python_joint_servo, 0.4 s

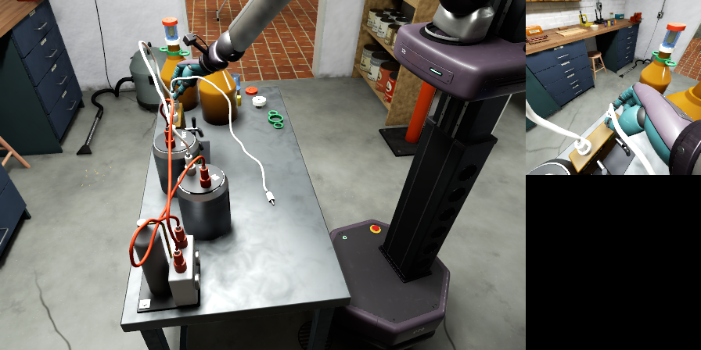R joints 10 75 -29 74 -12 -15 95, 692 -331 210, 59 12 -80, 25 -97 3, 3, tips 17 34 123, 16 60 125, 6 45 63, -10 43 55, -22 42 51. Torso joints 896. Base. Camera 754 671 726, -24 -72 -65, -95 32 0
arm.servo_j([0.173, 1.305, -0.511, 1.299, -0.218, -0.266, 1.666])
arm.gripper.move(0.003)
arm.move_thumb(0.017, 0.034, 0.123)
arm.move_index(0.016, 0.060, 0.125)
arm.move_middle(0.006, 0.045, 0.063)
arm.move_ring(-0.010, 0.043, 0.055)
arm.move_little(-0.022, 0.042, 0.051)
torso.move(0.896)
base.move(0.000, 0.000, 0.000)

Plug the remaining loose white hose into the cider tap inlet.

arm.servo_j([0.200, 1.288, -0.475, 1.300, -0.251, -0.255, 1.668])
arm.gripper.move(0.007)
arm.move_thumb(0.018, 0.031, 0.123)
arm.move_index(0.016, 0.064, 0.125)
